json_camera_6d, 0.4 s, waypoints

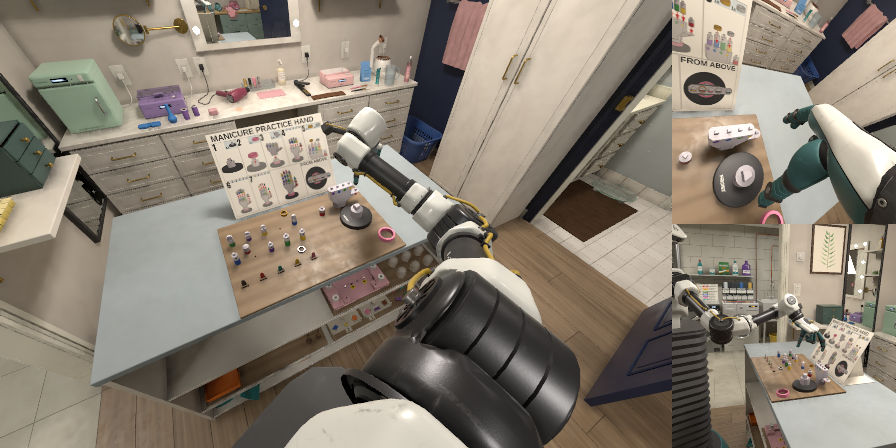R 75 -173 800, -4 66 75, 24 -72 65, 96, tips 15 -12 123, 24 105 124, 6 106 125, -10 40 66, -21 39 60. Base. Head -48 46. Camera 677, 1 -68 -73
{"arm": {"position": [0.075, -0.173, 0.800], "rotation": [-0.970, -0.206, 0.129, 0.240, -0.723, 0.648], "gripper": 0.096, "thumb": [0.015, -0.012, 0.123], "index": [0.024, 0.105, 0.124], "middle": [0.006, 0.106, 0.125], "ring": [-0.010, 0.040, 0.066], "little": [-0.021, 0.039, 0.060]}, "base": [0.000, 0.000, 0.000], "head": [-0.836, 0.799]}

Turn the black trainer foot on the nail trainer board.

{"arm": {"position": [0.076, -0.135, 0.820], "rotation": [-0.943, -0.250, 0.220, 0.333, -0.682, 0.651], "gripper": 0.096, "thumb": [0.015, -0.012, 0.123], "index": [0.024, 0.105, 0.124], "middle": [0.006, 0.106, 0.125], "ring": [-0.010, 0.040, 0.066], "little": [-0.021, 0.039, 0.060]}, "base": [0.000, 0.000, 0.000], "head": [-0.833, 0.799]}
